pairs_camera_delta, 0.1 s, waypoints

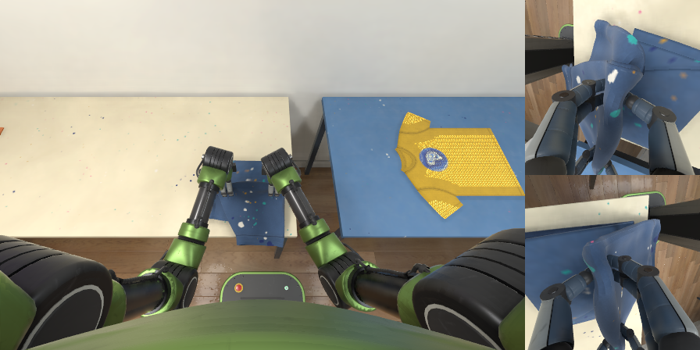R 42 64 919, -1 67 74, -4 74 -67, 5, tips 0 -23 143, 12 -2 145, -12 -1 145. L -129 55 925, 3 66 75, -10 -74 66, 8, tips 0 12 142, 12 -12 146, -12 -13 146. Base. Head 0 63. Camera 1774, 0 -45 -89

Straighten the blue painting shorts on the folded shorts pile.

R: position x=+0 y=-19 z=+16 rotation rx=+3.5 ry=+0.1 rz=+0.0 grip=-5 thumb thumb_x=+0 thumb_y=+25 thumb_z=-10 index index_x=+0 index_y=-20 index_z=-13 middle middle_x=+0 middle_y=-21 middle_z=-13 | L: position x=+0 y=-18 z=+16 rotation rx=+3.0 ry=-0.1 rz=+0.0 grip=-8 thumb thumb_x=+0 thumb_y=-22 thumb_z=-12 index index_x=+0 index_y=+22 index_z=-10 middle middle_x=+0 middle_y=+21 middle_z=-10 | base forward=+0 left=+0 turn_left=+0.0 | head pan=+0.3 tilt=+0.0
